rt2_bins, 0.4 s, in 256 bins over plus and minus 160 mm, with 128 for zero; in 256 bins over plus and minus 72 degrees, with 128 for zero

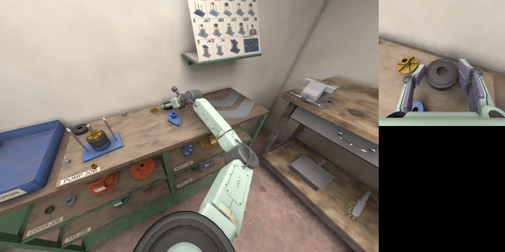R 956 65 40, 62 59 -52, 69 -73 0, 71. Base. Camera 239 -7 486, 74 -7 -67, -9 -100 0

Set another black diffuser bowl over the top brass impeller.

0 122 133 138 128 128 127 126 128 128 128
